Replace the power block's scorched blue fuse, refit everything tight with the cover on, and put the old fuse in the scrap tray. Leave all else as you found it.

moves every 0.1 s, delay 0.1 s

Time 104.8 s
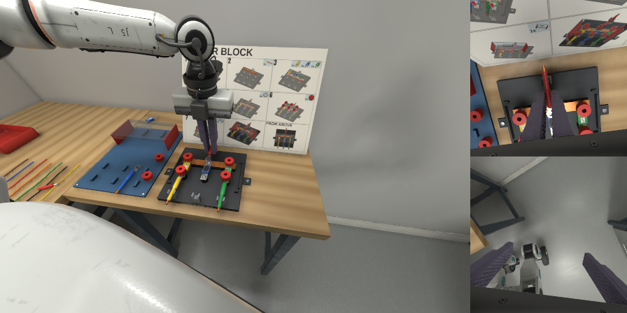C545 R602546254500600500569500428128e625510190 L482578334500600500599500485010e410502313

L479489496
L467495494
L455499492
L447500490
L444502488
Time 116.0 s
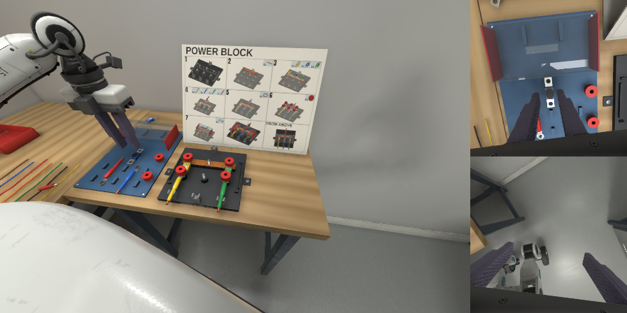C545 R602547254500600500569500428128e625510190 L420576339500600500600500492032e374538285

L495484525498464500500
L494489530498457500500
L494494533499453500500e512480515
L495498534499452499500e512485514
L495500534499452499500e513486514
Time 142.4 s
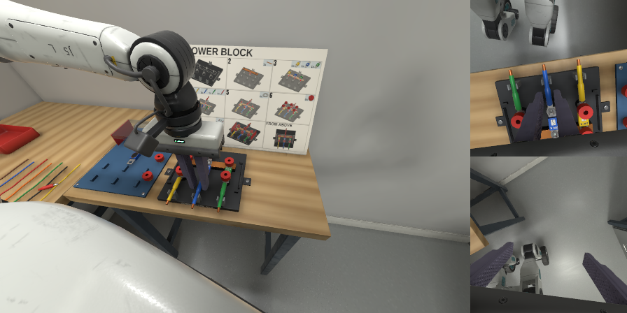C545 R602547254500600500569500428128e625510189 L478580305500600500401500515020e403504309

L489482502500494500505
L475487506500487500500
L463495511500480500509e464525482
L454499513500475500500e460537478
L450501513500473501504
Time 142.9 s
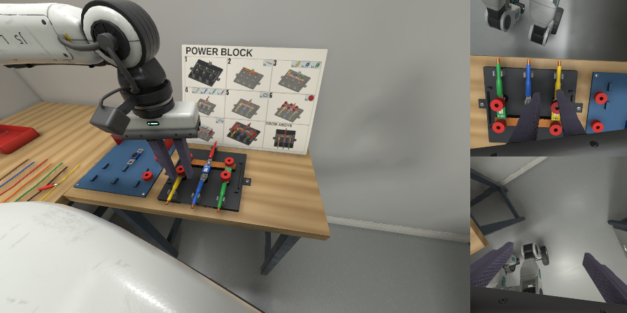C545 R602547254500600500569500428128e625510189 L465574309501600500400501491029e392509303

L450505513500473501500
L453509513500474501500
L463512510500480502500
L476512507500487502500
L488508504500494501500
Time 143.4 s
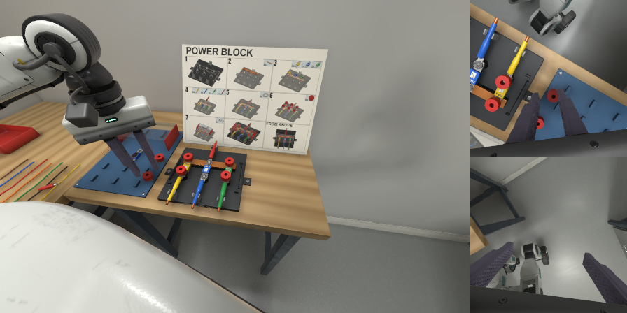C545 R602547254500600500569500428128e625510189 L442578315501600500414501449033e375532288

L496503501500498501500
hold
hold
L500506501
L500513501
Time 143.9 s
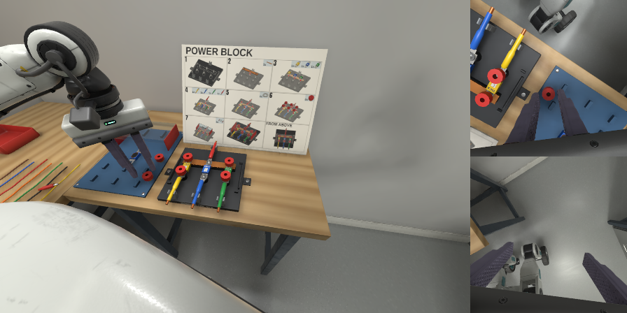C545 R602547254500600500569500428128e625510189 L439580316500600500416500446033e374535286

L500515500
L500513500
L500507500
L500502499
hold
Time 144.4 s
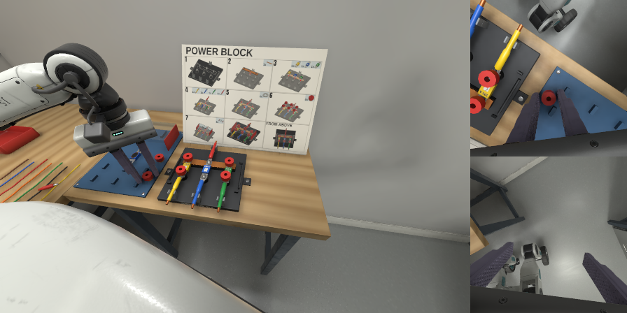C545 R602547254500600500569500428128e625510189 L439586316500600500416500446033e374538285

L500500500501500500467
hold
L500500500500500500500
hold
hold
hold
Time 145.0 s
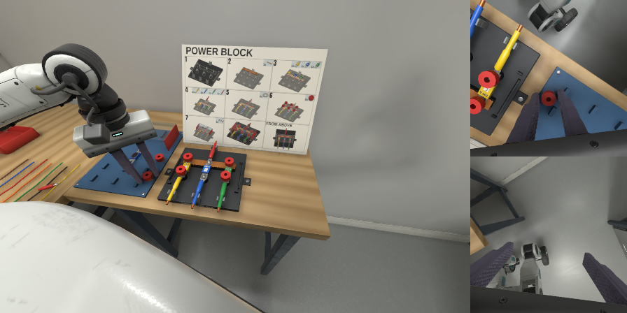C545 R602547254500600500569500428128e625510189 L440586316500600500416500446033e374538285

hold
hold
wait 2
L500494500
L501487500
L508478500500496500500
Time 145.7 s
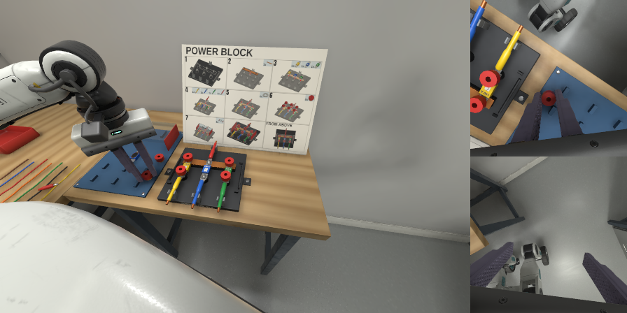C545 R602547254500600500569500428128e625510189 L440584316500600500416500446024e374538285

L517472500500492500500
L532474498500486500500
L545481497500480500500e528450528
L551490497500476500500
L553498497500476499500
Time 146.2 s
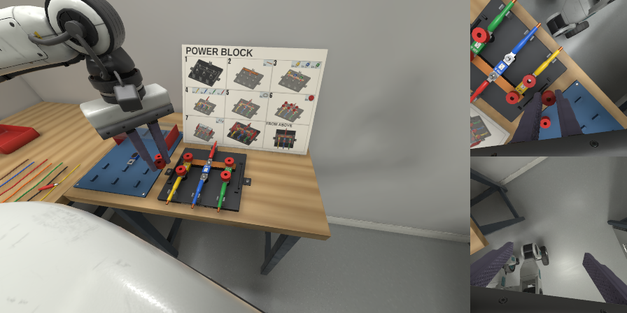C545 R602547254500600500569500428128e625510190 L456572315499600501432500426024e382518296

L550501497500477498500
L545503497500480498500e538474518
L530508498500486499500
L516512500500493499500
L506509500
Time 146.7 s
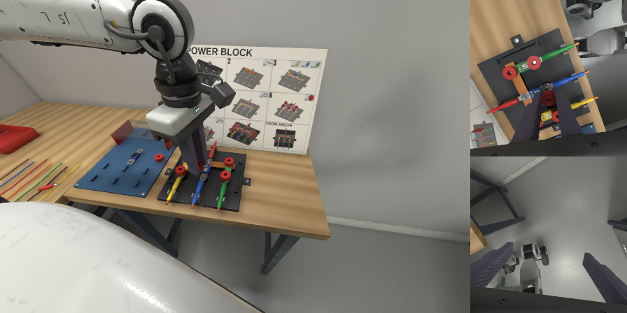C545 R602547254500600500569500428128e625510190 L478574313499600500462500408024e403500307

L501504500500499499500
hold
hold
L501501500
L501502500
L501504500
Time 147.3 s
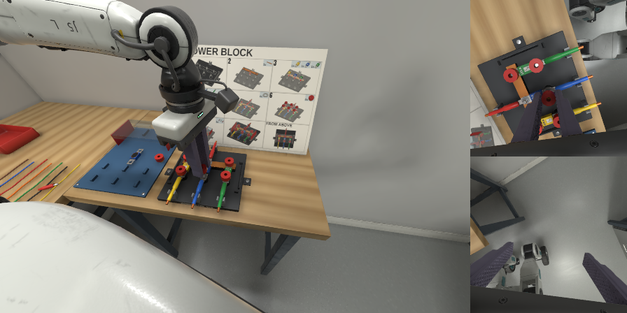C545 R602547254500600500569500428128e625510189 L479576313500600500463500407024e404500308

L500505500
L500505500
L500505500
hold
L500501500500504500500
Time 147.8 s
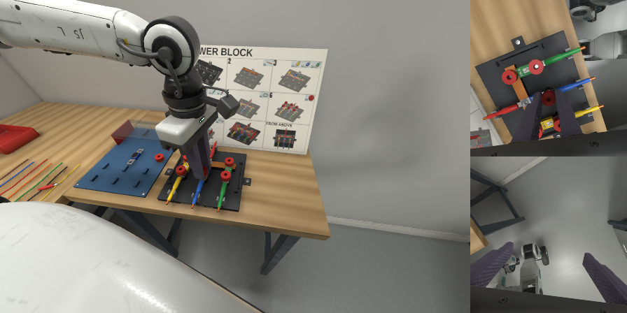C545 R602547254500600500569500428128e625510189 L479578313500600500463500407024e405500308

L500501500500523500500
L500501500500542500500e499509504
L500501500500550500500
L500501500500553500500
L500501500500553500500e499509504
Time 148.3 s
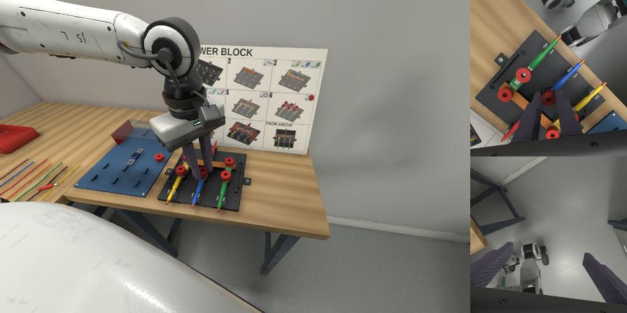C545 R602546254500600500569500428128e625510189 L479578313500600500421500438024e404503309

L500501500499553500500e500503502
L500501500500553500500
L500501500500553500500
L500501500500552500500
L500501500500552500500e501500500
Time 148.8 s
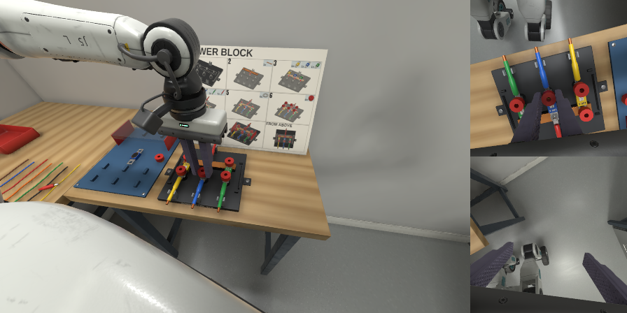C545 R602547254500600500569500428128e625510190 L479579313500600500406500534024e404505310

L501501500500553500500
L501501500500553500500
L501501500500552500500e501499500
L501501500500552500500
L501501500500553500500e501499500
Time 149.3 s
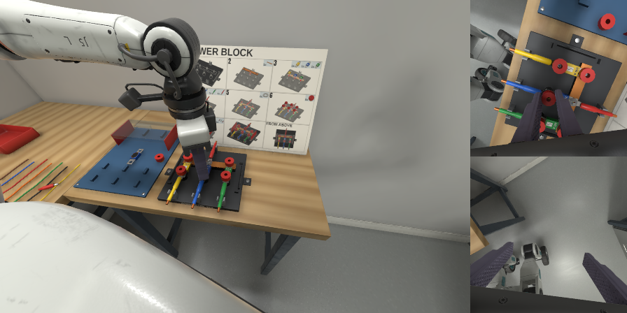C545 R602547254500600500569500428128e625510189 L479579313500600500478500598024e404505310

L501501500499553500500
L501501500499552500500
L501501500500552500500
L501501500500553500500e501497499
L501501500499553500500
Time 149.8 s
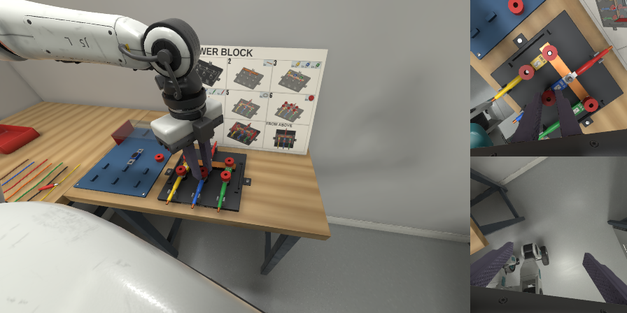C545 R602547254500600500569500428128e625510189 L479579314500600501571500571024e404506311

L501501500499552500500
L501501500500552500500e501497499
L501501499500552500500
L500501499500553500500
L500501499500553500500e501500500
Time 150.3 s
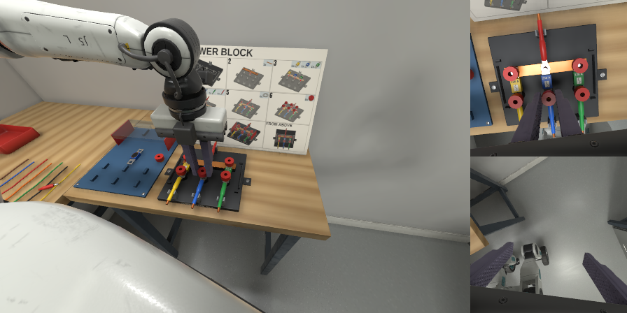C545 R602547254500600500569500428128e625510190 L479579314500600500598500478024e404504310

L500501500500552500500
L500501500500552500500
L500501500500549500500
L500501500500530500500
L500501500500510500500
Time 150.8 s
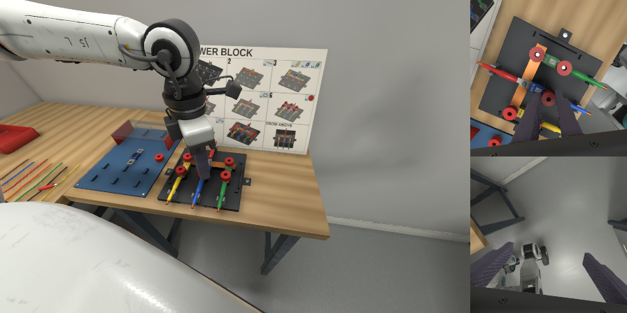C545 R602547254500600500569500428128e625510190 L479579313500600500536500407024e404506311

hold
hold
L500501500500500500510
L500501500500500500509
hold
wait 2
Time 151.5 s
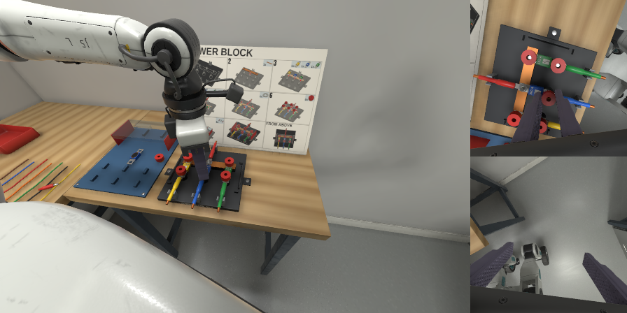C545 R602547254500600500569500428128e625510190 L479579313500600500526500404030e404506311

hold
L500500500500496500500
L500500500500478500500
L500500500500459500500e502497499
L500499500500450500500
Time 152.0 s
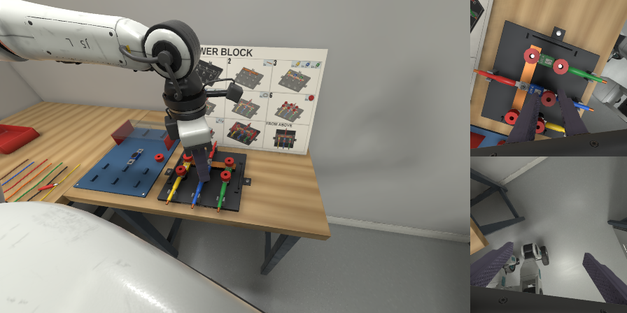C545 R602547254500600500569500428128e625510189 L479579313500600500540500409033e404505310

L500500500500449500500
L500500500500449500500
L500500500500449500500e501493497
L499499500500449500500
L500499500500449500500
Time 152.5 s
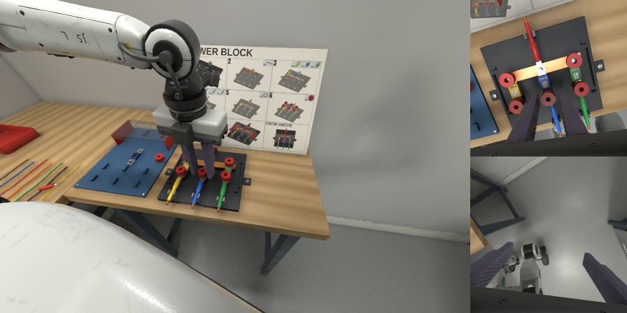C545 R602547254500600500569500428128e625510190 L479579313500600500598500481033e405501309

L500500499500449500500e502493496
L500500500500449500500
L500500500500449500500
L500500500500449500500
L500500500500449500500e502491495
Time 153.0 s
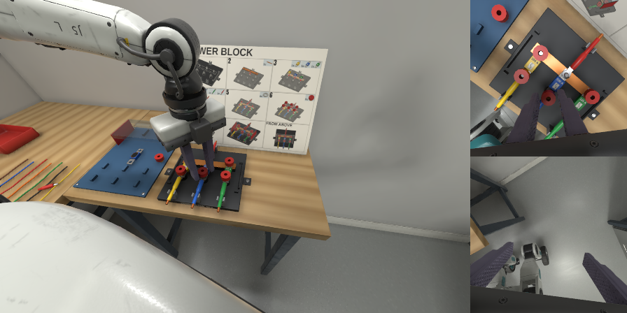C545 R602546254500600500569500428128e625510189 L479579313500600500570500571033e406496306

L500500500500449500500
L500500500500449500500
L500499500501449500500e503489493
L500500500501449500500
L500500500500449500500
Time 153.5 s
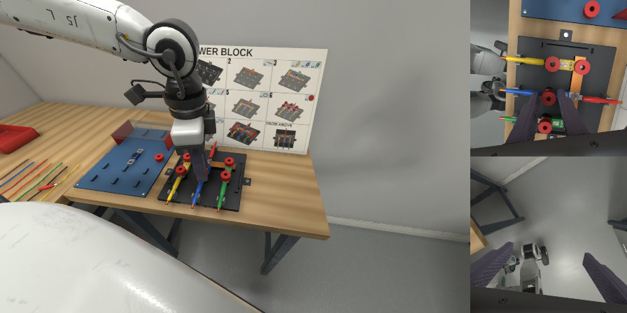C545 R602547254500600500569500428128e625510190 L479579313500600500480500598033e408490303

L500500500500449500500e502495497
L500500500500449500500e500501500
L500500500500449500500e499502501
L501499501501449500500e501498499
L500500500500449500500e501499499
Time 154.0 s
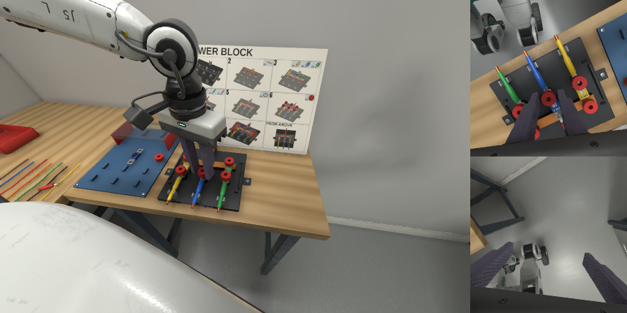C545 R602547254500600500569500428128e625510189 L479579313500600500407500537033e409487301

L500500500500449500500e499501501
L500500500500449500500e500500500
L500501500500449500500e501499500
L500500500500449500500e502498499
L500500500500452500500
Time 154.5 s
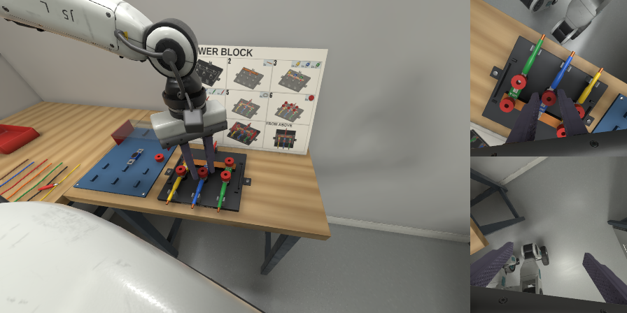C545 R602547254500600500569500428128e625510189 L479579313500600500417500444033e409487301

L500500500500471501500
L500500500500490500500
hold
L499500500500501500467
hold
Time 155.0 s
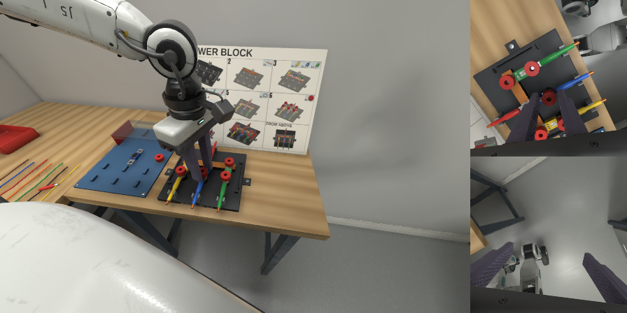C545 R602547254500600500569500428128e625510189 L479579313500600500452500413033e410484299

hold
hold
L500500500500503500500e499504502
L500500500500521500500e496509506
L500500500500541500500
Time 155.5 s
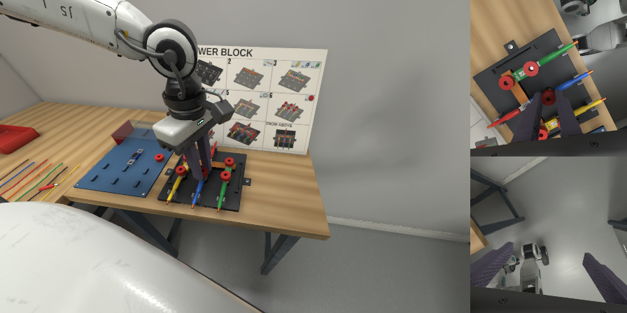C545 R602547254500600500569500428128e625510189 L479579313500600500449500414024e410485299

L500500500500550500500
L500500500500551500500e494515509
L500500500500551500500
L500500500500551500500
L500500500500551500500e497512507
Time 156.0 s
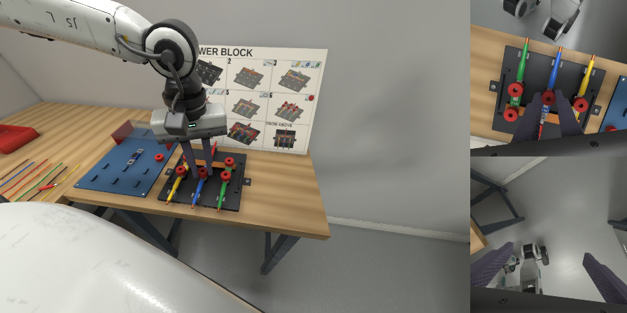C545 R602547254500600500569500428128e625510189 L479579313500600500401500486024e407492304

L500500500500551500500
L500500500500551500500
L500500500500551500500e498511506
L500500500500551500500
L500500500500551500500
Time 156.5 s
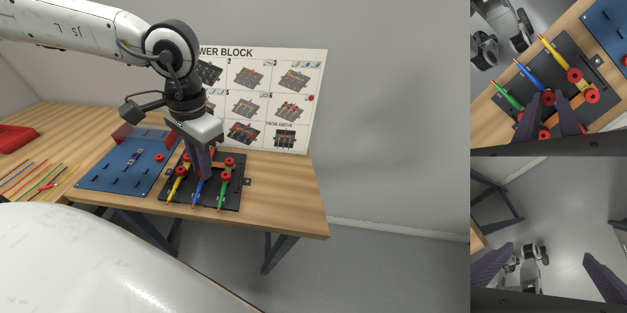C545 R602547254500600500569500428128e625510190 L479579313500600500433500574024e405498307

L500500500500551500500e499510505
L500500500500551500500
L500500500500551500500
L500500500500552500500e500509504
L500500500500552500500
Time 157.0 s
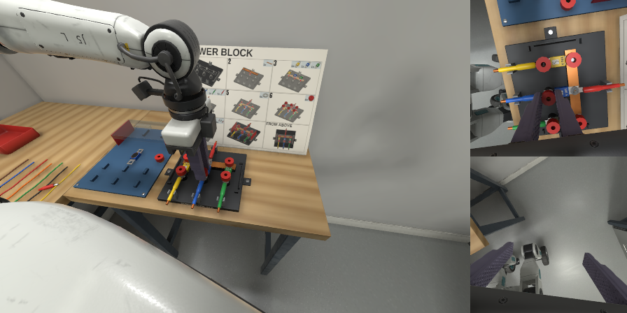C545 R602547254500600500569500428128e625510189 L479579313500600500524500597024e404502309

L500500500500551500500
L500500500500551500500
L500500500500551500500
L500500500500551500500
L500501500500551500500e502495498
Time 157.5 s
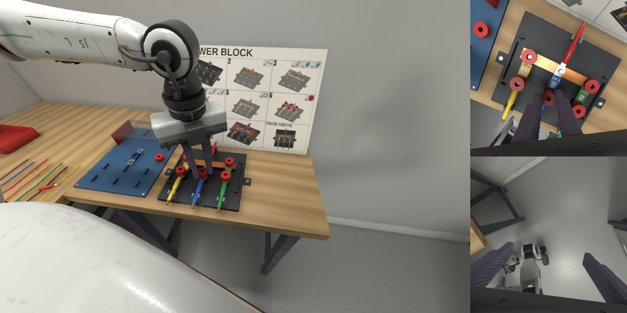C545 R602547254500600500569500428128e625510189 L479579313500600500594500533024e404506310

L500501500500551500500
L500501500500551500500
L500501500500551500500
L500501500500551500500e502497499
L500501500500551500500
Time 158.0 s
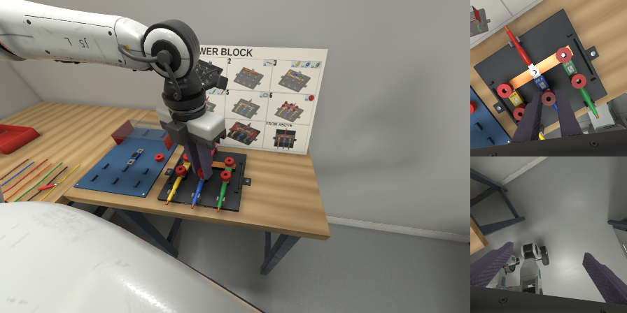C545 R602547254500600500569500428128e625510189 L479579313500600500580500440024e404505310

L500501500500548500510
L500501500500530500509
L500500500500510500500
hold
hold
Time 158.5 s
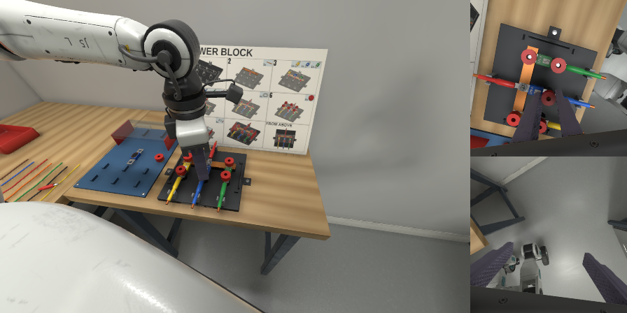C545 R602547254500600500569500428128e625510189 L479579313500600500527500404034e404505310

hold
hold
hold
L500500500500478500500e501499500
L500500500500455500500
L500500500500448500500
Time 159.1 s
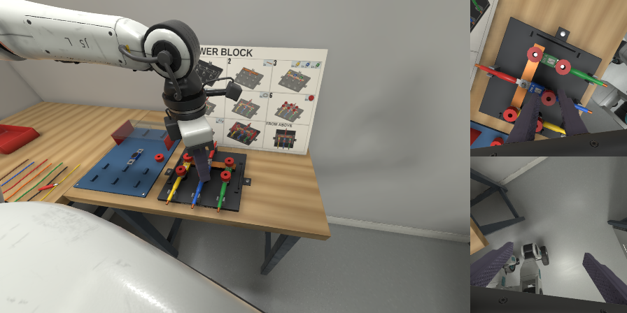C545 R602547254500600500569500428128e625510189 L479579313500600500549500413033e404505310

L500500500500448501500e502494498
L500500500500448500500
L500500500500447500500
L500500500500447500500
L501500500500448500500e502492497
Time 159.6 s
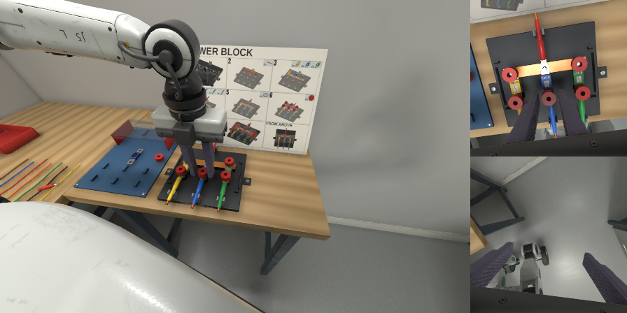C545 R602546254500600500569500428128e625510190 L479579313500600500600500495033e405501308

L500500500500448500500
L500500500500448500500
L500500500500448500500e502491495
L500500500500447500500
L500500500500447500500
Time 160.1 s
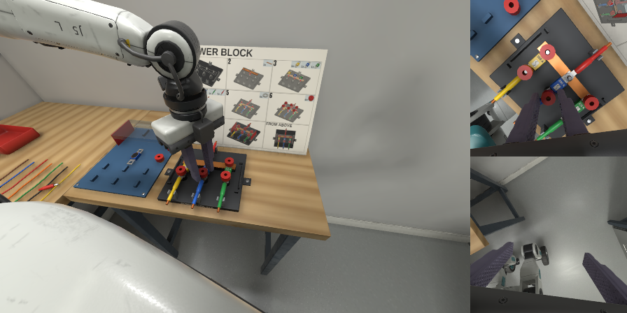C545 R602547254500600500569500428128e625510190 L479579313500600500558500581033e406495306

L500500500501448500500e503489493
L500500500501448500500
L500500500500448500500
L500500500500448500500
L500500500500448500500e502496497
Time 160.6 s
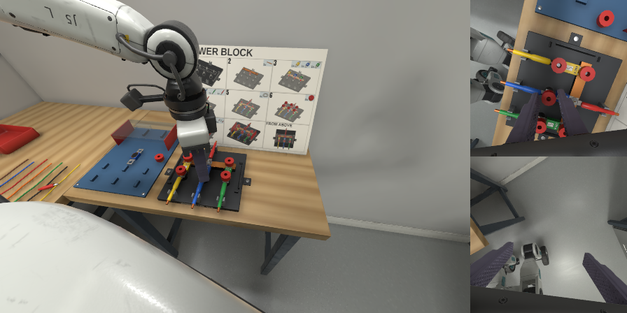C545 R602547254500600500569500428128e625510189 L479579313500600500463500593033e408488302

L500499500500447500500e500499499
L500500500500447500500e500500500
L500500500500448500500e500500500
L500500500500448500500e500501501
L500500500500448500500e500501501
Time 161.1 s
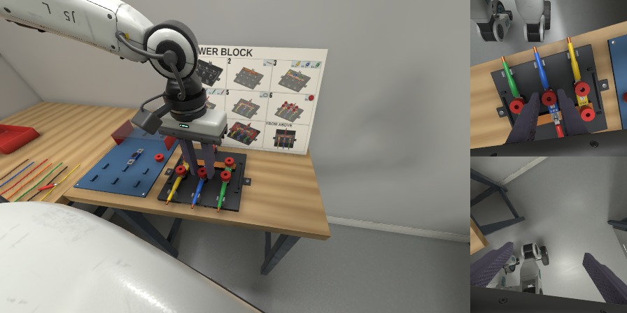C545 R602547254500600500569500428128e625510190 L479579313500600500402500518033e409487301

L500500500500448501500e501500500
L500500500500447501500e500502501
L500500500501451500500e500499499
L500500500500470500500
L500500500500490500500
